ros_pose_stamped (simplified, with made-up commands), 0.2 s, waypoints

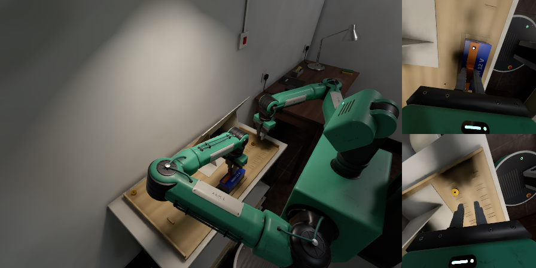R 418 -306 125, 1 0 -100, -95 31 0, 24. L 419 -16 106, 1 2 -100, -100 6 -1, 13. Camera 137 567 882, 47 -59 -65, -79 -62 -1
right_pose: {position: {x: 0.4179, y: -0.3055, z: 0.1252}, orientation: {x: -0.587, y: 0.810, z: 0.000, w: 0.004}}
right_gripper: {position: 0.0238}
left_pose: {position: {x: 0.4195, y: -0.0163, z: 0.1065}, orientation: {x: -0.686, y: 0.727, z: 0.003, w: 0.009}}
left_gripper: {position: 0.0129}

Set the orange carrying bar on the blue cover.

right_pose: {position: {x: 0.4180, y: -0.3055, z: 0.1252}, orientation: {x: -0.587, y: 0.810, z: 0.000, w: 0.004}}
left_pose: {position: {x: 0.4195, y: -0.0171, z: 0.1067}, orientation: {x: -0.686, y: 0.727, z: 0.005, w: 0.010}}
left_gripper: {position: 0.0079}
